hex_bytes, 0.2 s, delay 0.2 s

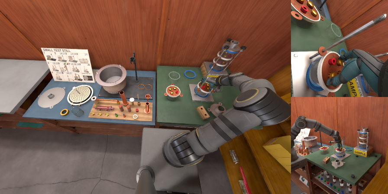R 455 571 466, 15 98 10, -46 -2 89, 68, tips 13 0 105, 18 81 107, 3 81 105. Base. Camera 667, 0 84 54, 100 0 0

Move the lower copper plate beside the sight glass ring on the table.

7FF7F77D680080080056C7F2801805800800800800800800800800800
